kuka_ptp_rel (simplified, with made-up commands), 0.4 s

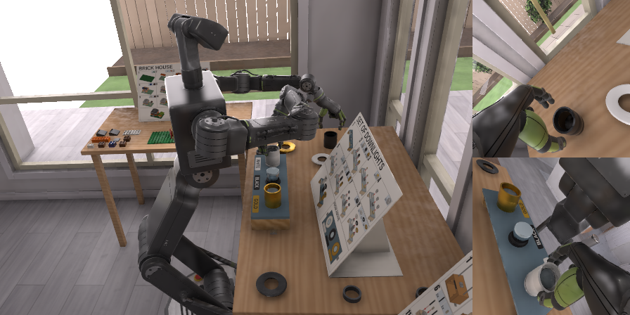R joints 80 -13 -92 70 114 -104 -115, 301 111 947, -1 0 -100, -93 -37 1, 54, tips 16 11 124, 23 80 125, 7 80 126, -10 40 66, -21 39 60. L joints 62 45 -63 76 69 -54 1, 615 266 916, 0 0 -100, -90 43 0, 66, tips 15 -7 125, 24 -88 126, 6 -87 126, -10 -40 66, -22 -39 60. Torso joints 462. Base. Camera -52 -1200 1752, 13 84 -52, 98 -21 -8

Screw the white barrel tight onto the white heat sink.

R: PTP_REL {A1 -0.04, A2 -0.21, A3 -0.05, A4 -0.34, A5 -0.13, A6 -0.24, A7 -0.35}
R: GRIP(37.9)
R: SET_thumb({thumb_x 0.6, thumb_y 7.4, thumb_z -1.0})
R: SET_index({index_x 0.1, index_y -3.2, index_z -0.9})
R: SET_middle({middle_x -0.1, middle_y -2.6, middle_z -1.6})
R: SET_ring({ring_x 0.0, ring_y -0.1, ring_z -1.2})
R: SET_little({little_x -0.3, little_y 1.0, little_z -1.0})
L: PTP_REL {A1 0.00, A2 -0.04, A3 0.00, A4 -0.13, A5 0.06, A6 0.02, A7 -0.10}
L: GRIP(65.5)
